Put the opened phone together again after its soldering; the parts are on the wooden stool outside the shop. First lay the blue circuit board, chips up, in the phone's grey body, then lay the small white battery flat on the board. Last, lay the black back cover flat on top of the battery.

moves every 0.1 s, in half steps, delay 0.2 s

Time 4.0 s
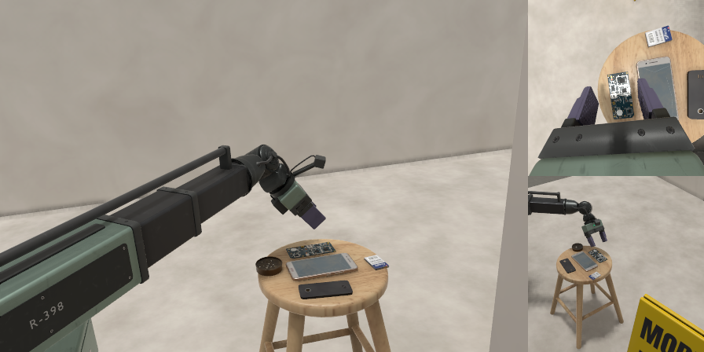C520 R521621501562578512519500402063e478582474

R500534500e496538500
R500522500e496524500
Re498510501
hold
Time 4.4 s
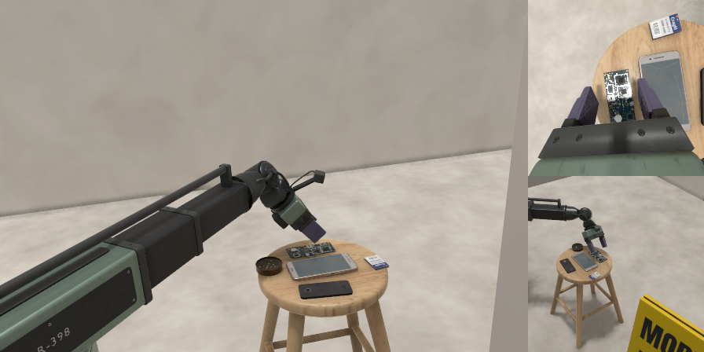C520 R521630501563577512519500402063e478592474

hold
hold
hold
R500508500e498510501
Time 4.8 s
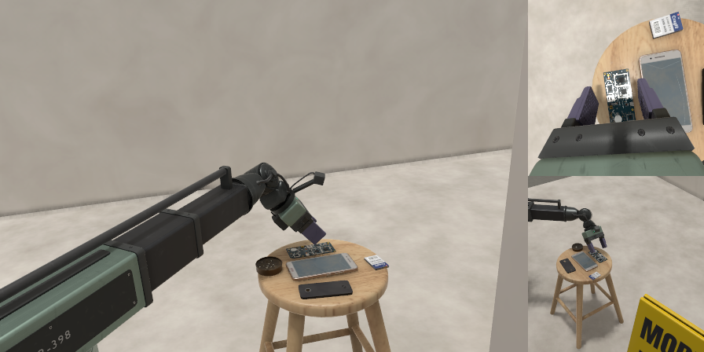C520 R521630501563577512519500402063e478593474

R500524500e498524501
R500538500e500538500
R500540500e498542501
R500532500e498534501
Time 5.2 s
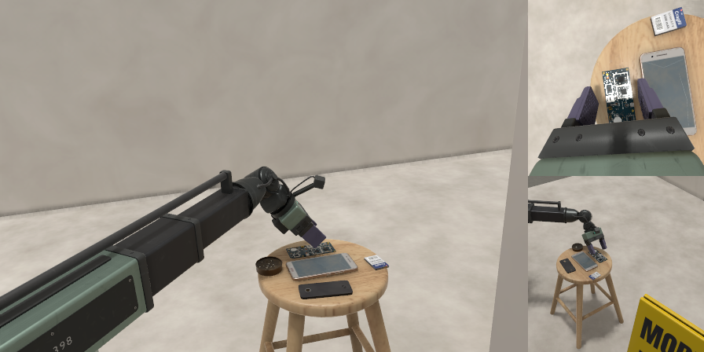C520 R521634501563577512519500402063e478595474

R500516500e498518501
R500504500e498504501
R500502500500500500500
hold
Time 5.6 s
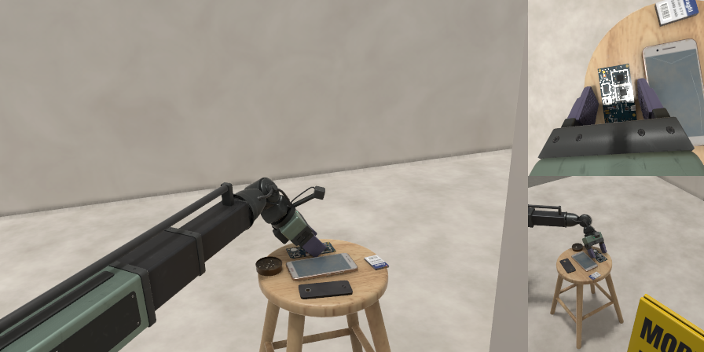C520 R521639501563577512519500402063e477602474

hold
R500502500500500500480
hold
hold
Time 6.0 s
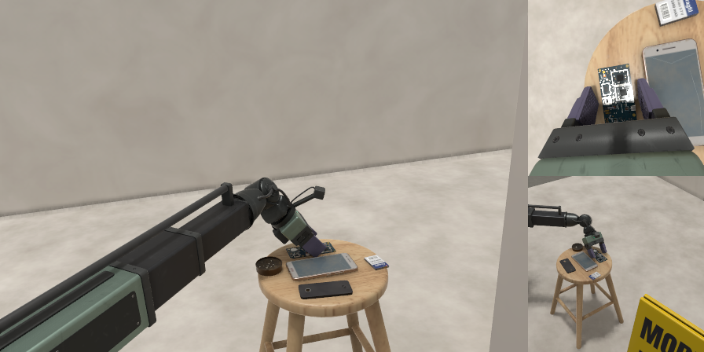C520 R521639501563577512519500402063e477602474

hold
hold
hold
hold
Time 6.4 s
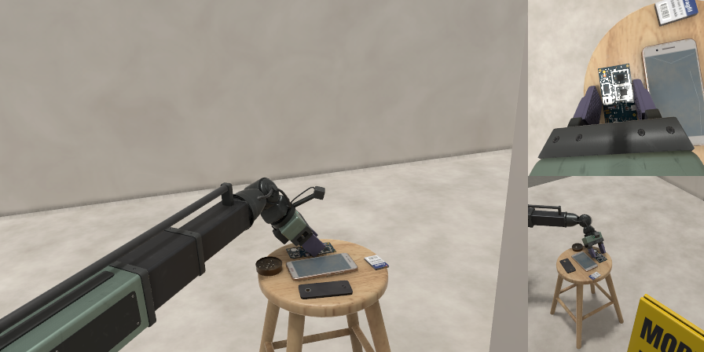C520 R521639501563577512519500402051e477602474

R501502502500500500490
hold
hold
hold
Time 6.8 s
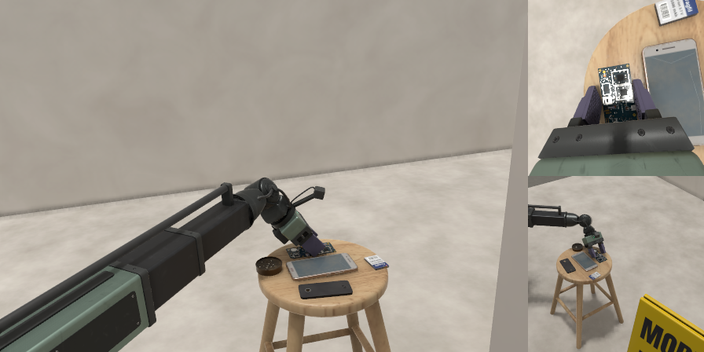C520 R521639501563577512519500402051e477602474

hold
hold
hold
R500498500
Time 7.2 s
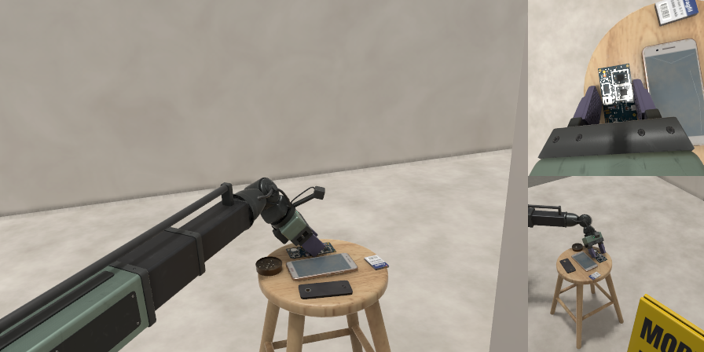C520 R521639501563577512519500402051e477602474

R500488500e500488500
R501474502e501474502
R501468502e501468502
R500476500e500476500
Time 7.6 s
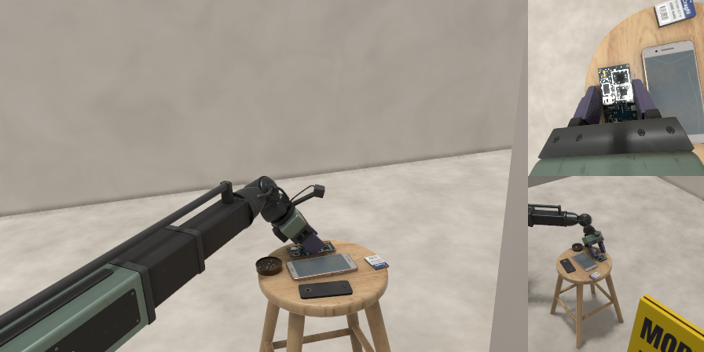C520 R521637501563577512519500402051e477601474

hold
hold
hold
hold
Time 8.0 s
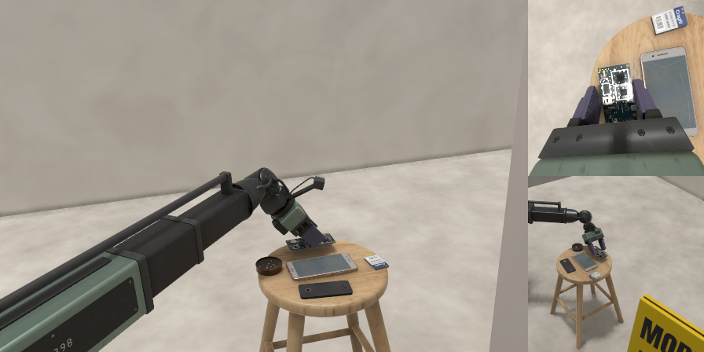C520 R521633501563577512519500402052e477596474

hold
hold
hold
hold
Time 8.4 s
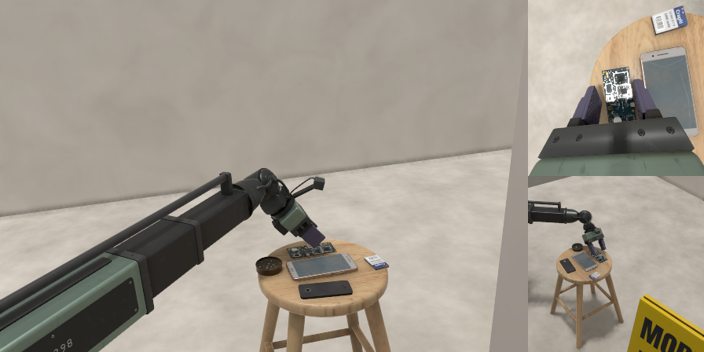C520 R521633501563577512519500402052e477596474

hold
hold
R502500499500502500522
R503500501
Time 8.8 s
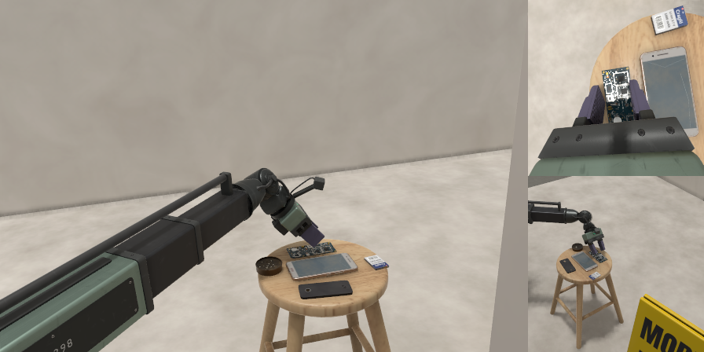C520 R521633501563577512519500402041e477596474

R503500501
hold
hold
hold
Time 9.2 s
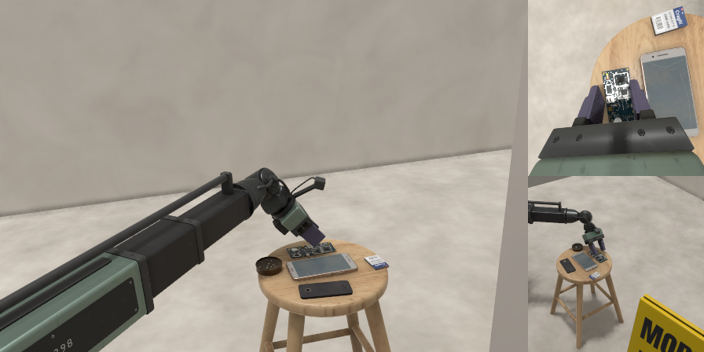C520 R521633501563577511518500402049e478596474

hold
hold
R500504500
R500516500e500516500
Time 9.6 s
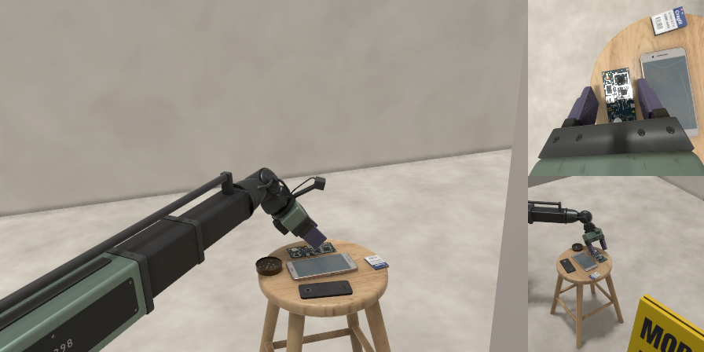C520 R521633501563577512518500402063e478596474

R500528500e500528500
R500530500e500530500
R500520500e500520500
hold
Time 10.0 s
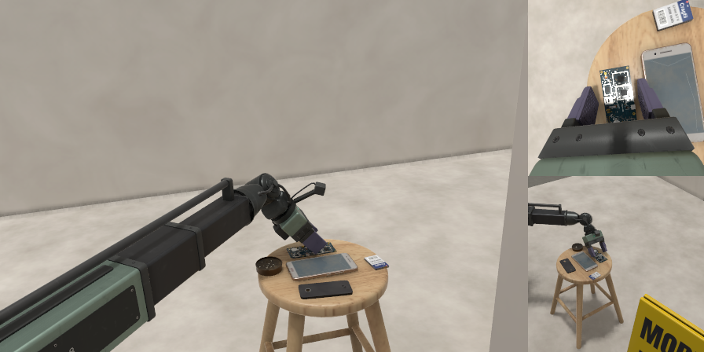C520 R521637501563577512518500402063e478599474

hold
R500500500500500500480
hold
hold
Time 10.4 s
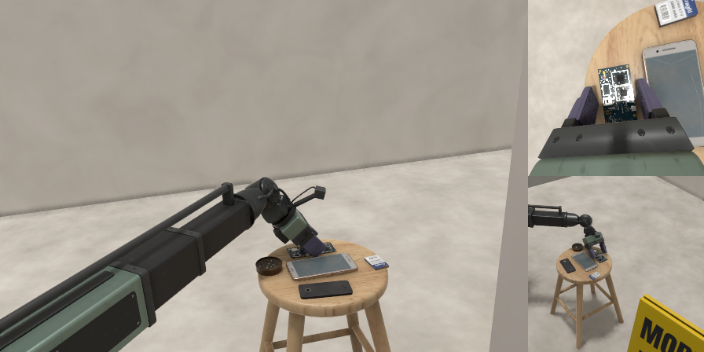C520 R521639501563576512518500402063e478602474

hold
hold
hold
hold
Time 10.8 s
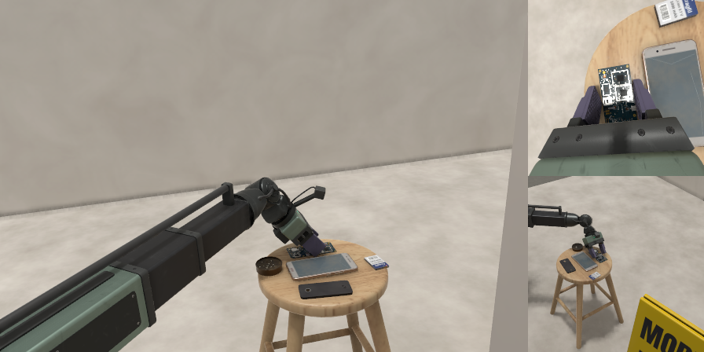C520 R521639501563576512518500402051e478602474

hold
R500500500500500500490
R500490500e501488502
R500476500e501474502
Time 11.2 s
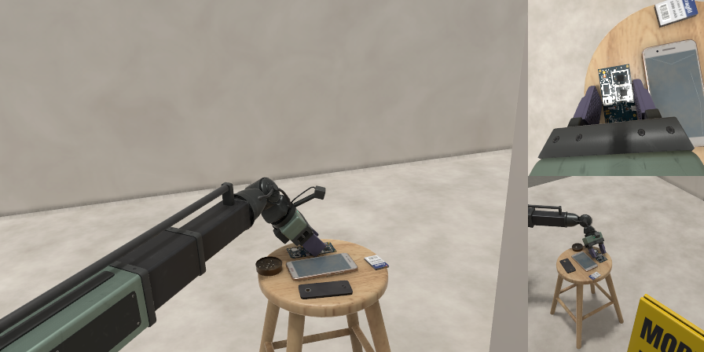C520 R521639501563576512518500402051e478602474

R500468500e503466501
R500474500e501472502
R500488500e501486502
Re501498502
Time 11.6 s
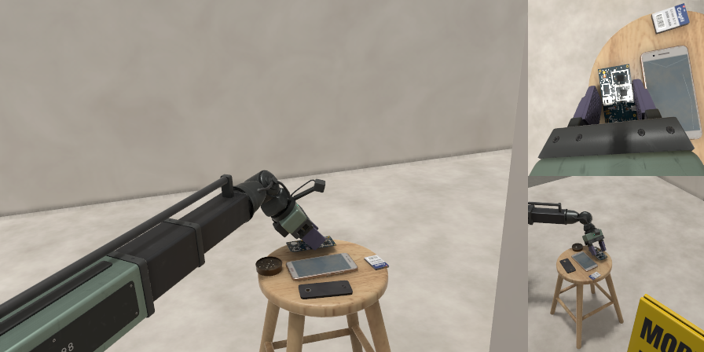C520 R521634501563576512518500402051e478597474

hold
R500500500
hold
R500500496
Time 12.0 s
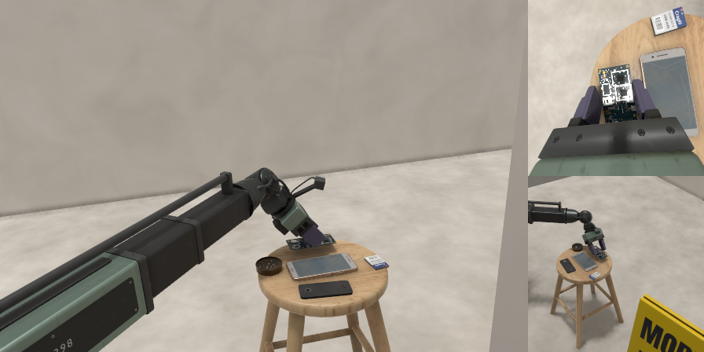C520 R521633501563576512518500402051e478596474

R503500475
R506500450
R507500431
R509500421
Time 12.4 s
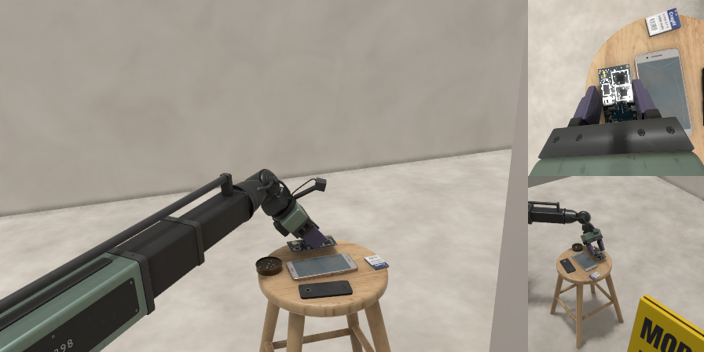C520 R522633498564576512518500402051e478596472

R507500432
R504500451
R501500476
R501500493
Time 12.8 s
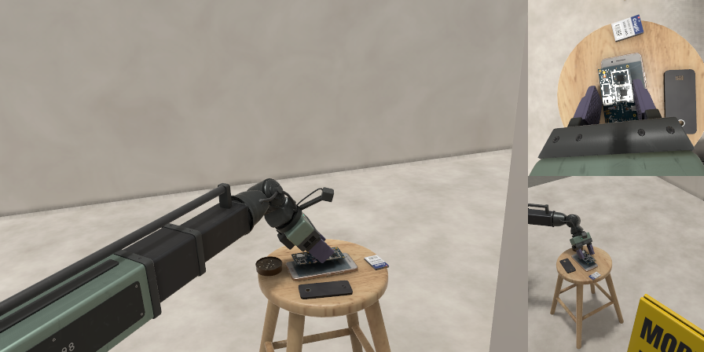C520 R523633482563576512518500402051e478596457

hold
hold
hold
R500508500e501508502
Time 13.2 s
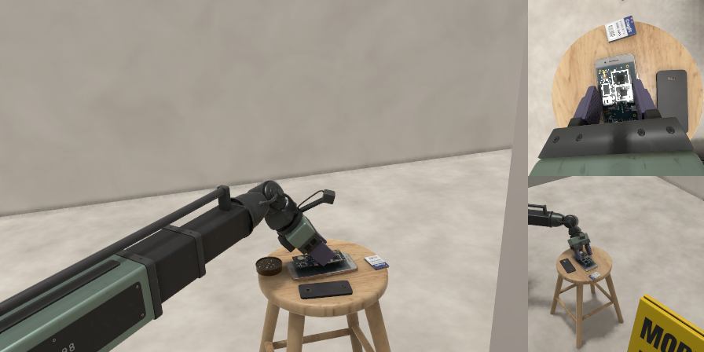C520 R524633481564576512518500402051e478596454

R500520500e501520502
R500524500e501522502
R500514500e501514502
hold
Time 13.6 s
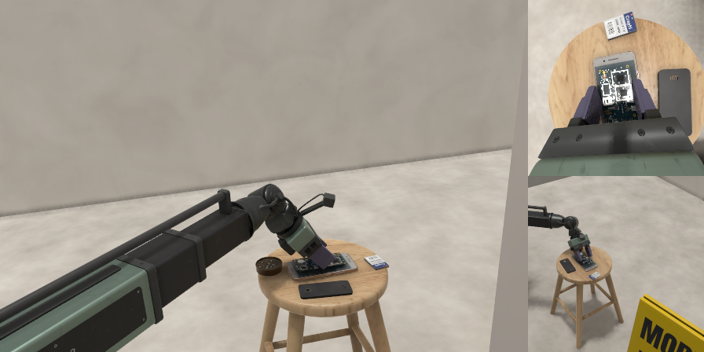C520 R524636481563576512518500402051e478598454

hold
R500500500500500500513
hold
hold
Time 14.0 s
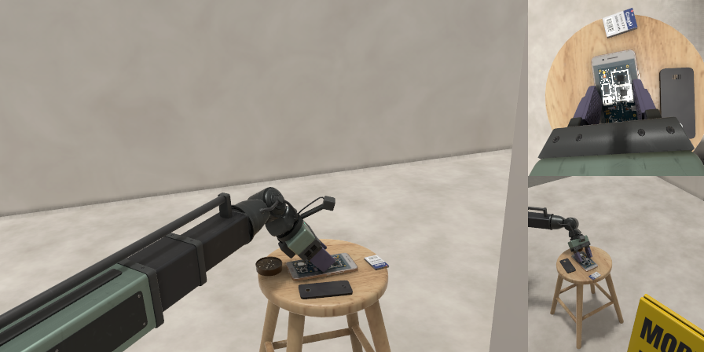C520 R524637481563576512518500402051e478600454

hold
hold
hold
hold
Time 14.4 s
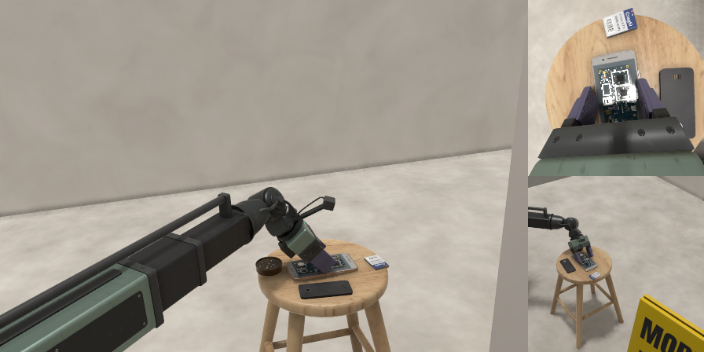C520 R524637481563576512518500402064e478600454

hold
R504490500503496490500
R510478503503490481484
R517480504504478483500
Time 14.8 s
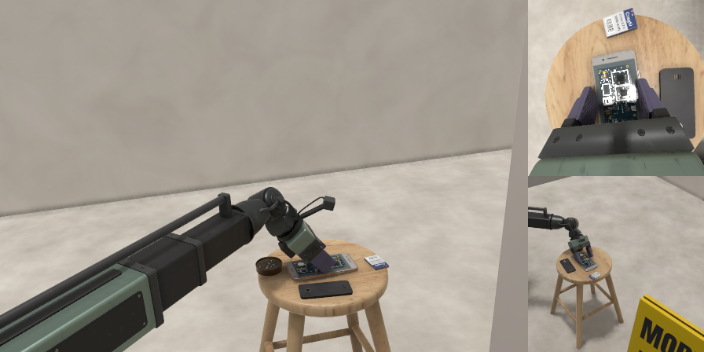C520 R524637481564576512518500402064e478600454

R521486504504468488500
R524490506501464493500
R524494506503464497500
R524496506504464499500
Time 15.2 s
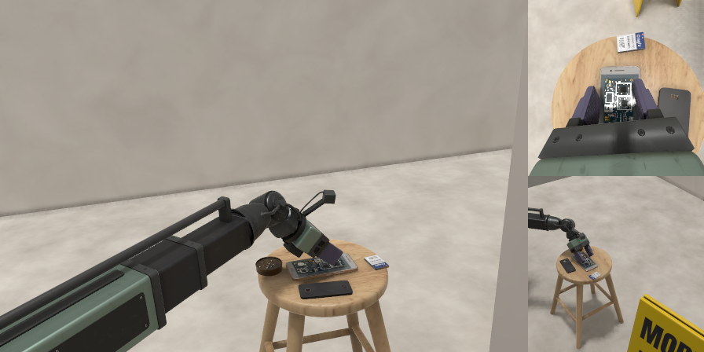C520 R528633482568568526536500407048e479600450

R521498504501462497500
R521498504499462498500
R521498504500464500500
R521500504500464500500
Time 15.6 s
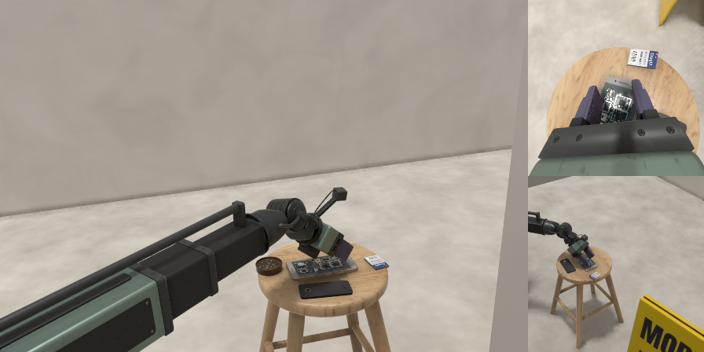C520 R533632483559567545561500421048e486600443

R520500503502462499500
R520500503502462499500
R520500503500462500500
R520500503500464500500
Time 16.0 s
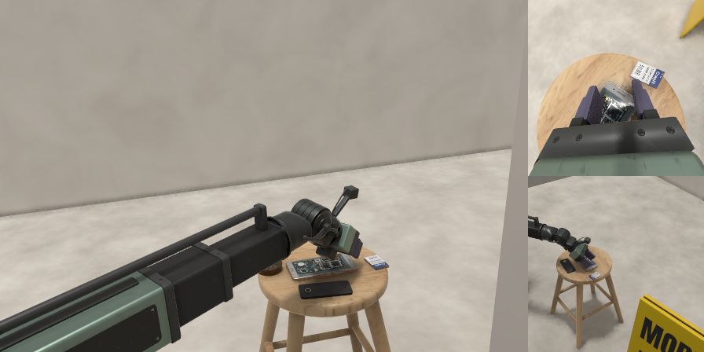C520 R537632484544567560581500441048e496600438

R520500503500464500500
R520502503498462501500
R520502503498462501500
R520500501498464501500
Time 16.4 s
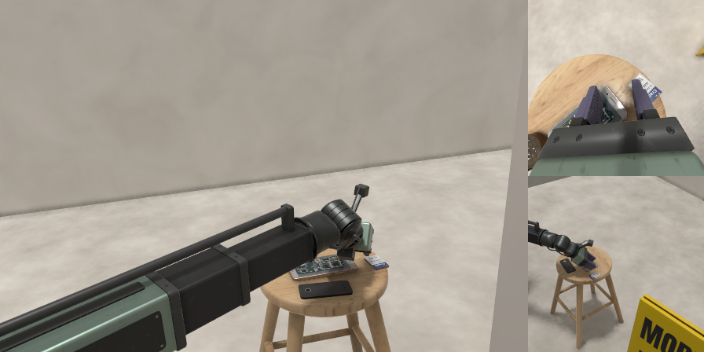C520 R542632484526567570594500466048e508600435

R520500501498464501500
R520502501498462501500
R520504501498462501500
R520504501500464500500
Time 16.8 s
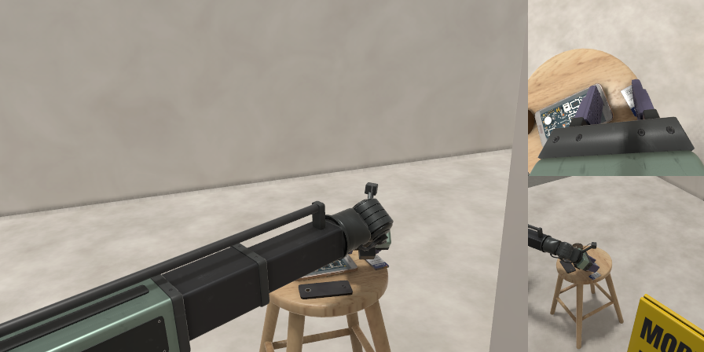C520 R546632485505568573600500494048e522599434

R520502501500466500500
R515502500498472501500
R512502497498480501500
R506502498498488501500
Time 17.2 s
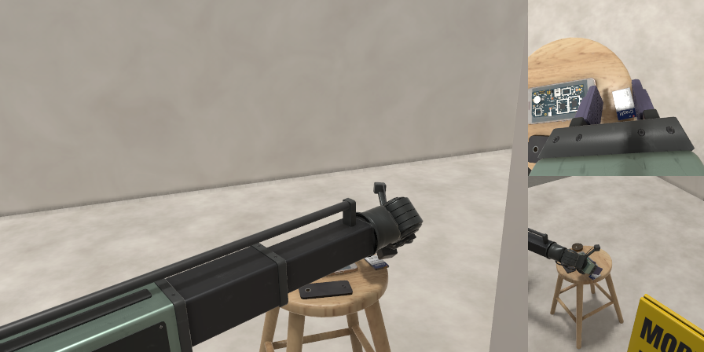C520 R550633485485568571598499521048e535600436

hold
hold
R500512504490502497500
R501524504481502495500
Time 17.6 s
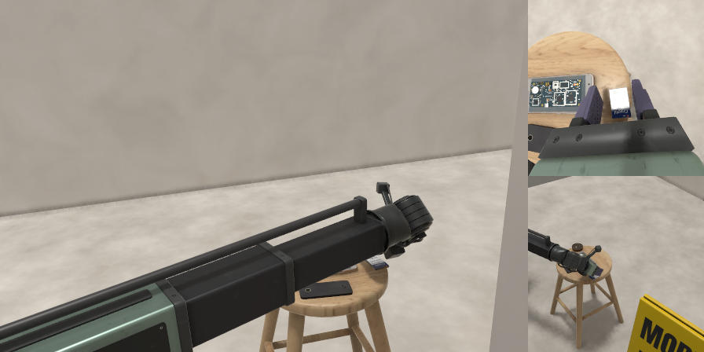C520 R551633485480569569596500528048e540600437

R501524502481500495500
R501518497485500495500
R501512497490500496500
R500506500493500499477
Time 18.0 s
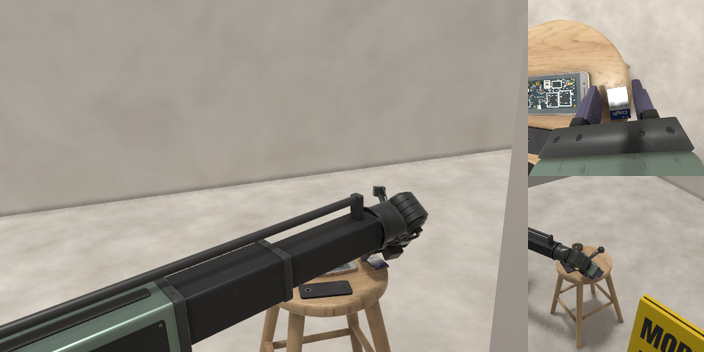C520 R551637485483577561596500528048e539600441

R498504501
hold
hold
hold
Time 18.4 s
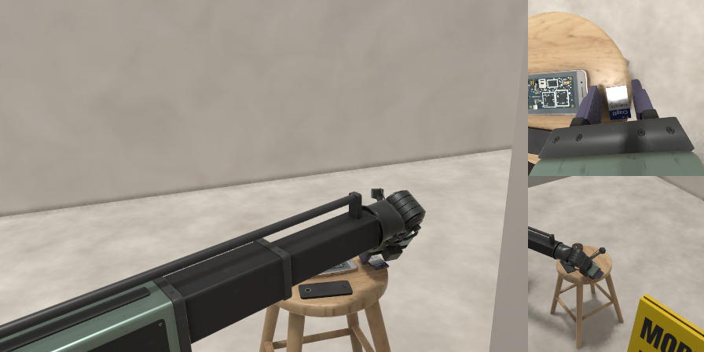C520 R551639485484580557596500527039e539600443

hold
hold
hold
R500496500
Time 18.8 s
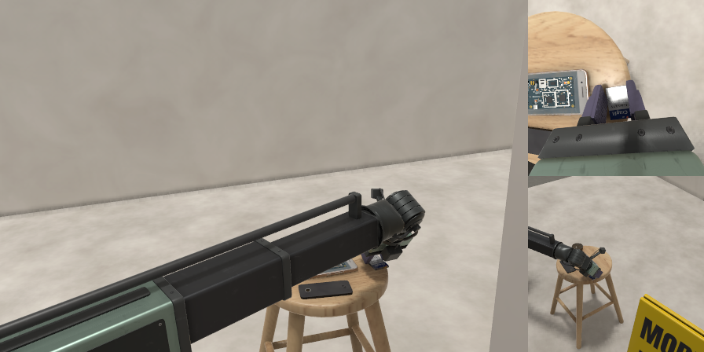C520 R551639485484580557596500527033e539600443

R500484500e501484502
R500470500e501470502
R500466500e501466502
R500476500e501476502
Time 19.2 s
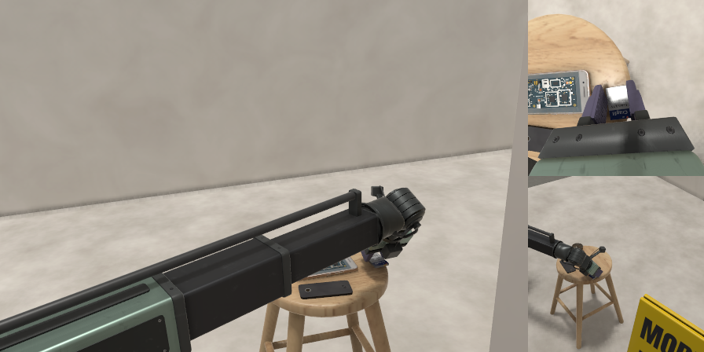C520 R551636485484580558596500527033e539598443

hold
hold
hold
hold
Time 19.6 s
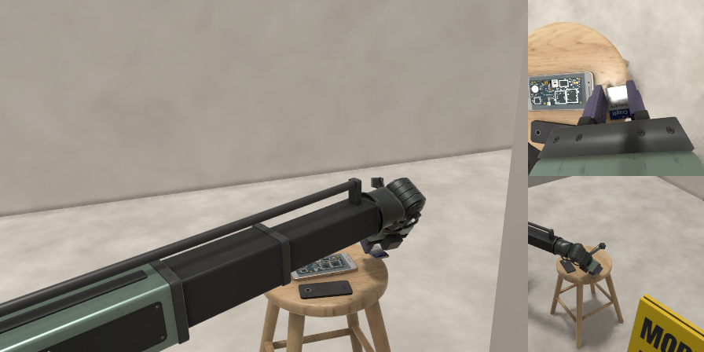C520 R551632485484580557596500527033e539593443

R498500501500508500500
R494500500500518500500
R487500501500528500500
R485500500500534500500
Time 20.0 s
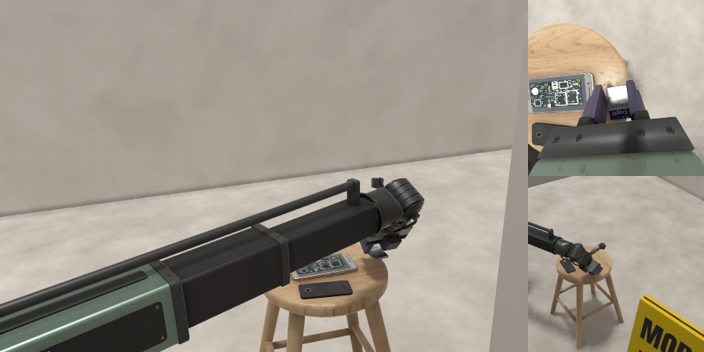C520 R551632485486580558597500523033e538593442

R485500500500536500500
R485500500499536498500
R485500500499534498500
R484500498500534500500
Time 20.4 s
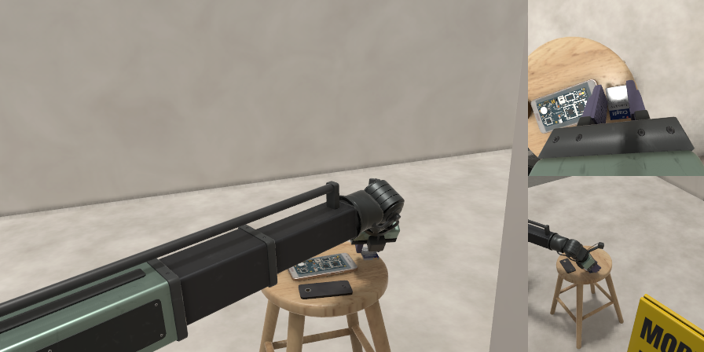C520 R548632485501580560600500497033e529593441

R484500498500536500500
R485500500500536500500
R484500498500536500500
R484500498500536500500
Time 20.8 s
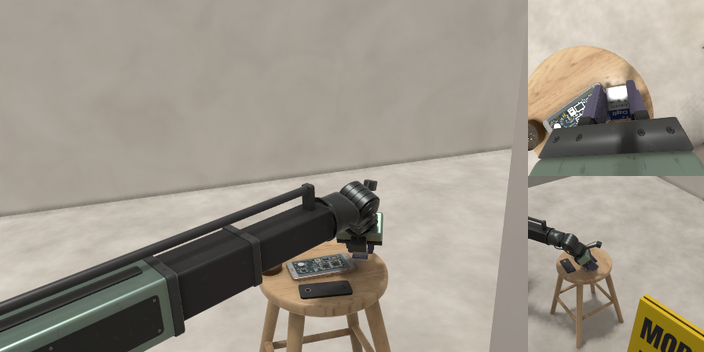C520 R544632485517580557596500471033e518593441

R484500498499536498500
R484500498499534498500
R482500499500534500500
R484500498500536500500
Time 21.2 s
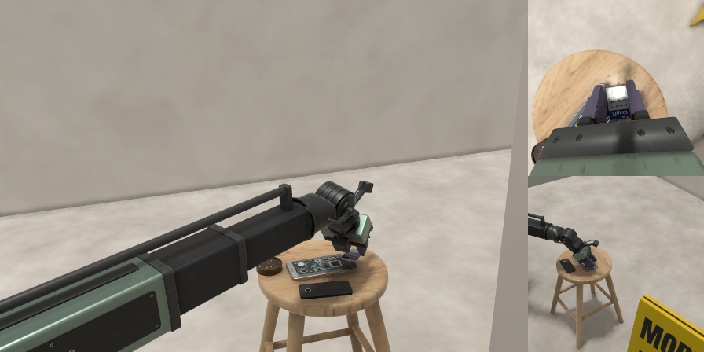C520 R541632484533580550584500446033e508593442

R484500498500536500500
R483500496500536500500
R481500497500536500500
R483500496500536500500
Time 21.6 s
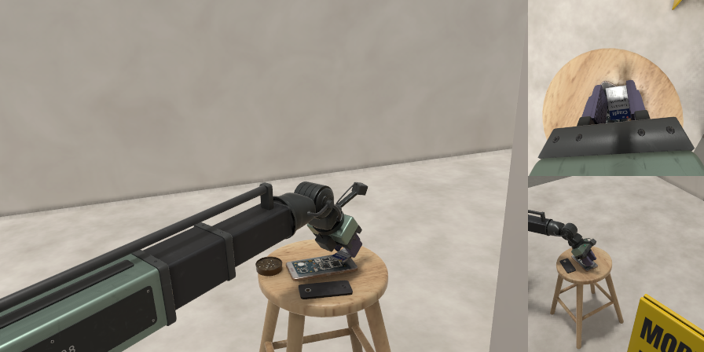C520 R537632484545580540566500425033e499593446

R483500496500536500500
R483500496498536501500
R481500497498534501500
R481500497500534500500
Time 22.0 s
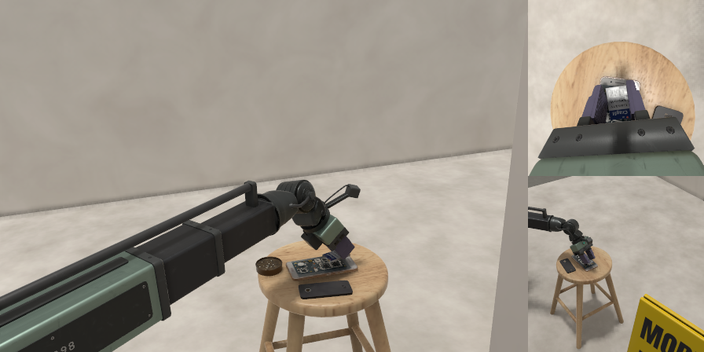C520 R533632482554580526543500410033e492593450

R484500498500528500500
R490500497500520500500
R496500500500510500500
hold
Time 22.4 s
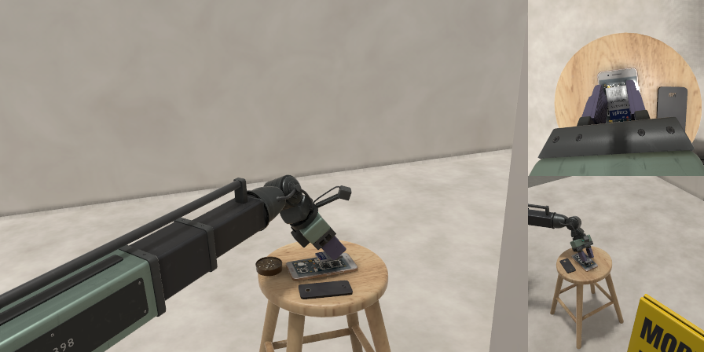C520 R530632482559580513521500402033e486593455

hold
hold
R500504500
R500514500e500514500
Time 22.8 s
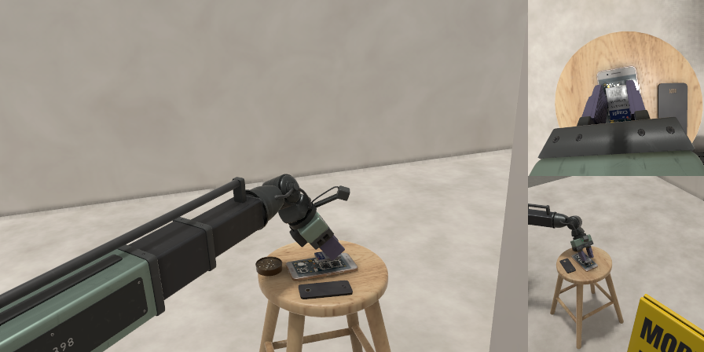C520 R530632482559580511518500402033e486593456

R500524500e500524500
R500522500e500522500
hold
hold
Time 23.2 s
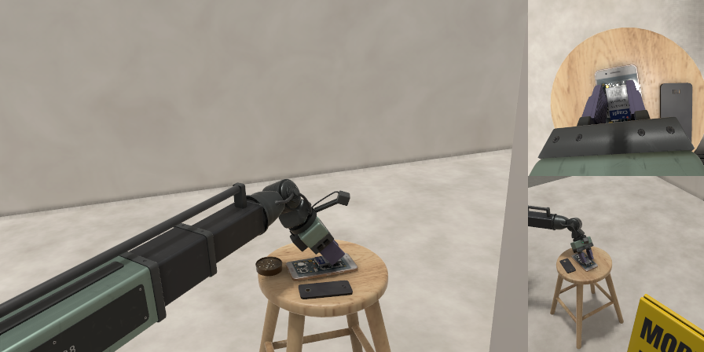C520 R530636482559580511518500402033e486596456

hold
hold
R500500500500500500513
hold
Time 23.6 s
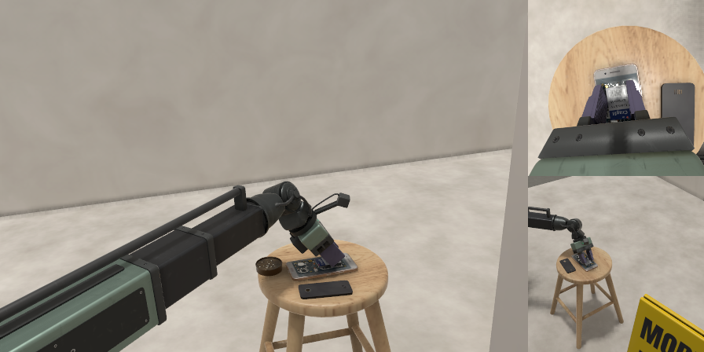C520 R530636482559580511518500402033e486597456

hold
hold
hold
hold
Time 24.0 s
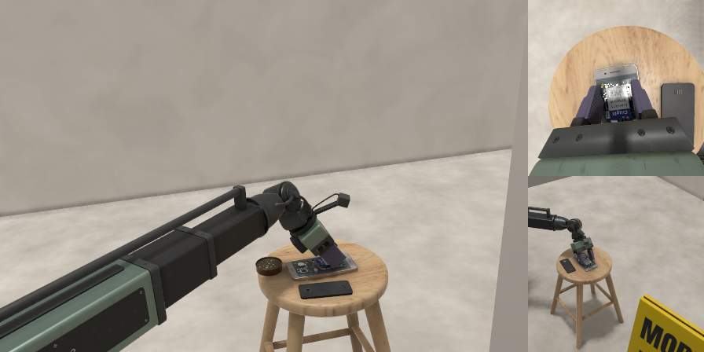C520 R530636482559580511518500402046e486597456

hold
hold
R500490496501502491500
R499482487502502484516
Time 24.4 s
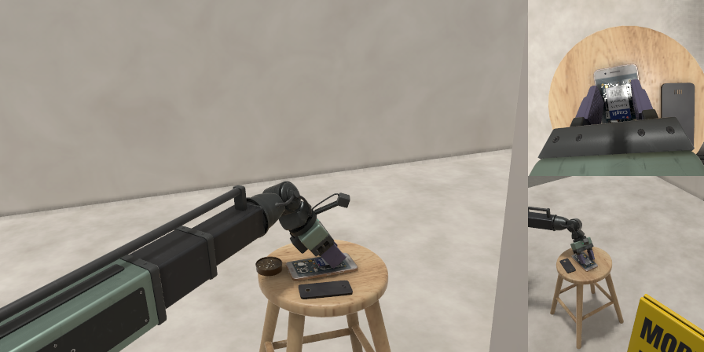C520 R530636482559580511518500402046e486597456

R492482460502506484500
R486486432502510488500
R480494419502512495500
R479500420500514500500
